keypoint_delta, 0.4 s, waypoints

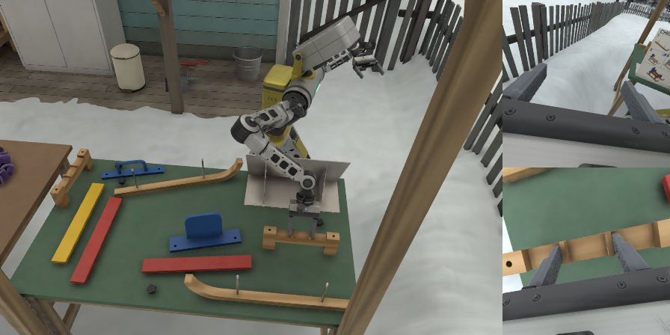R 215 1191 887, -4 90 -44, -99 0 10, 74. L 653 1054 1807, 28 19 -94, -96 3 -28, 110. Base. Camera 1318, 1 69 72, 100 -2 0

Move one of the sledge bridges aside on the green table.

R493494567492500502512500497 L500500500 B500500500
